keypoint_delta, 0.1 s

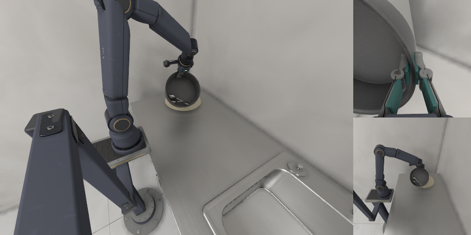R 14 266 702, -21 73 65, -22 -68 70, 5. Camera 505, 0 65 76, 100 0 0

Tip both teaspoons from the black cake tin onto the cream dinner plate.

R506502531492470531496472519
